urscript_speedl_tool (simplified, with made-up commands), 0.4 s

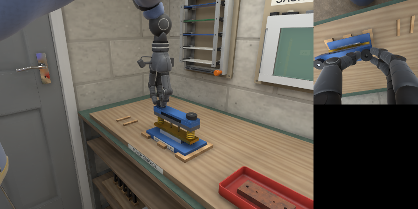R 11 245 741, 0 100 0, -38 0 93, 24, tips 0 -24 176, 15 21 178, -15 24 178. Camera 1170, -1 34 94, 100 2 0

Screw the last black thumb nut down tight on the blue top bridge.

speedl(in_tool([0.002, 0.001, 0.000, 0.01, 0.01, 1.69]), a=5)
rq_move(240)
set_thumb([0.000, 0.000, 0.000])
set_index([0.000, 0.000, 0.000])
set_middle([0.000, 0.000, 0.000])
